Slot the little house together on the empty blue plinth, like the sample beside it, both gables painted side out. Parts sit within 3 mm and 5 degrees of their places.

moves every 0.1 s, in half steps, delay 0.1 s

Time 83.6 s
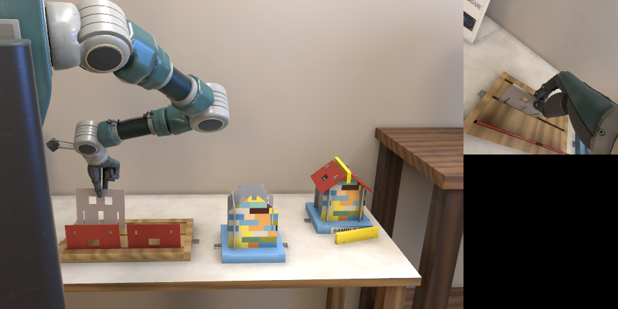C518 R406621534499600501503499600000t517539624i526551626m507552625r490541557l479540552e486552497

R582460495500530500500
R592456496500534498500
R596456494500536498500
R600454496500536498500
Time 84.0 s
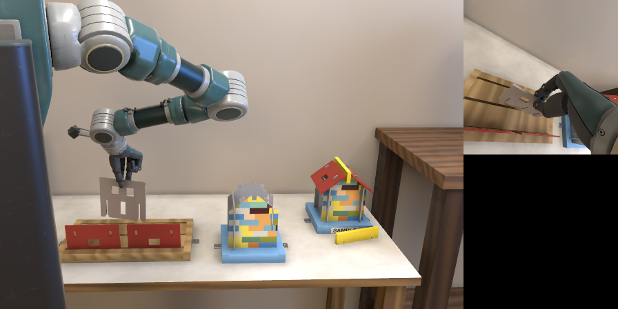C518 R425613534499600501525499597000t517539624i526551626m507552625r490541557l479540552e496544493

R600456496500538498500
R600456496500538498500
R598456496498536498500
R600454496498536498500
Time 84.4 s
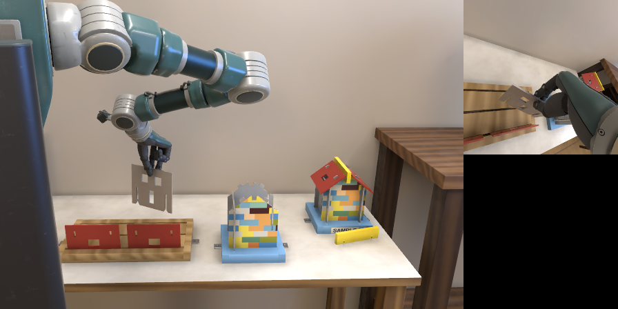C518 R446604533500600501550499586000t517539624i526551626m507552625r490541557l479540552e508532487

R600454496500536498500
R600456496500536498500
R598456496498536500500
R598456496498538500500
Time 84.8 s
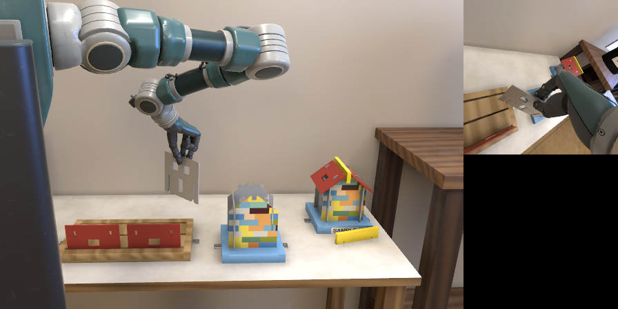C518 R468595533501600500571499570000t517539624i526551626m507552625r490541557l479540552e516517478

R600454496500538498500
R602458496500538498500
R602462496500536498500
R602470494498538498500e509462462
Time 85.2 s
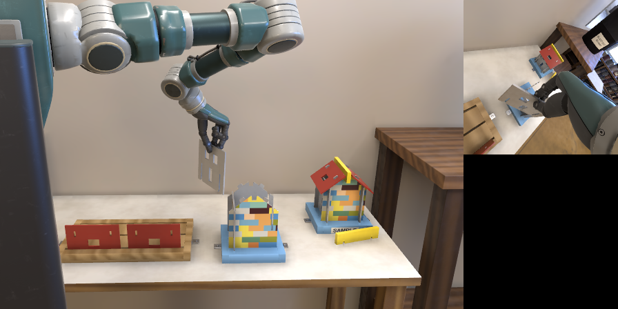C518 R490586532501600499588500548000t517539624i526551626m507552625r490541557l479540552e521503469

R604476494498538498500
R606486496498538500500
R606496496500538500500
R594510496500534498500
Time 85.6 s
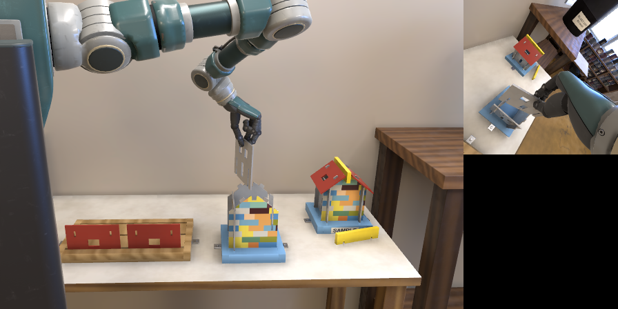C518 R513583532500600498598501522000t517539624i526551626m507552625r490541557l479540552e522495462

R578520495498530498500
R558530496498522498500
R540534498500516498500
R522534497
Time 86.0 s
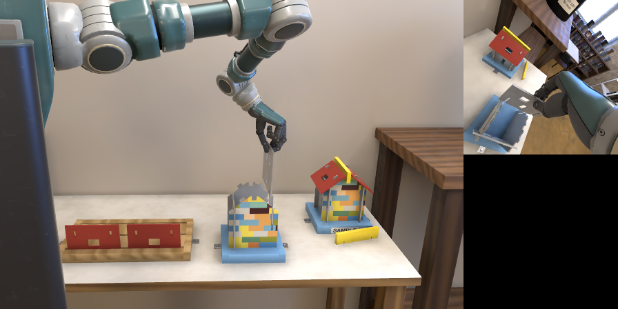C518 R528588531500600497600500502000t517539624i526551626m507552625r490541557l479540552e522496463

R508530496500504500500
R500520496
R498508496
hold
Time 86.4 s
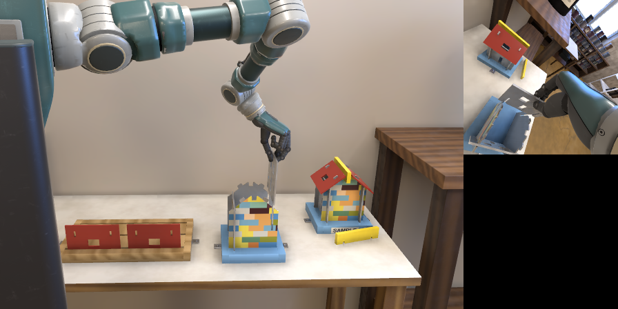C518 R531594531500600497600500499000t517539624i526551626m507552625r490541557l479540552e522498465

R498498498
hold
hold
R498502498
R498508498502500500500
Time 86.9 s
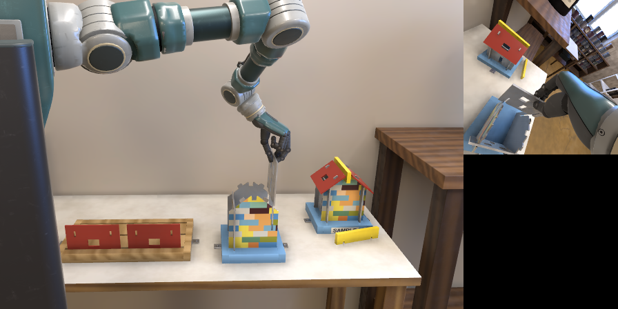C518 R531594531500600497600500499000t517539624i526551626m507552625r490541557l479540552e522499465

R498514498
R498518498
R498526496
R498534496500500498500
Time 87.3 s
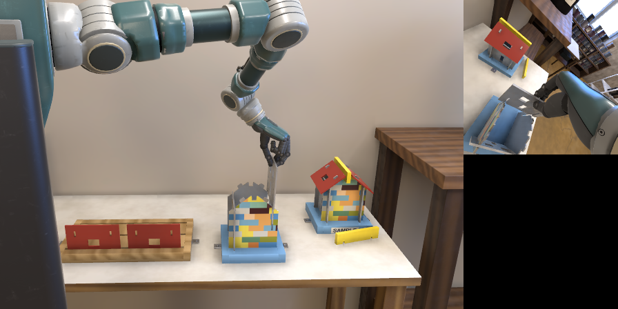C518 R531598531500600498600500499000t517539624i526551626m507552625r490541557l479540552e522500467

R494546496500500496500
R492552498500500494500
R492550498
R496546498
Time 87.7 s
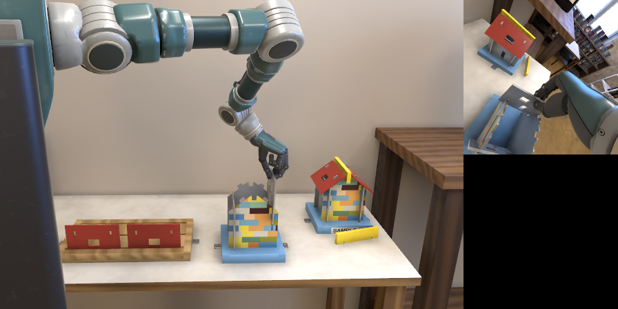C518 R530608531503600497600497499000t517539624i526551626m507552625r490541557l479540552e520506470

R498542498502500498500
R498544496
R498552496
R498556498
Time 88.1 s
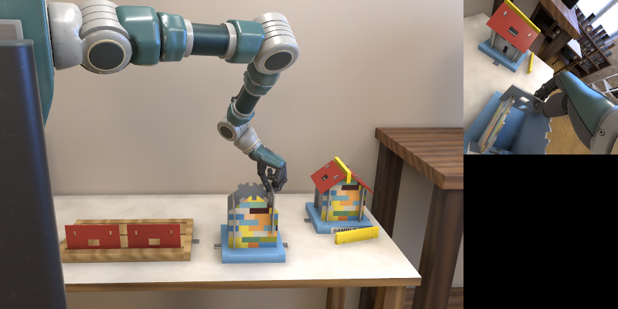C518 R530619531503600498600497499000t517539624i526551626m507552625r490541557l479540552e519512474

R498550498
R498536496
R498522498
R498510498500500500500
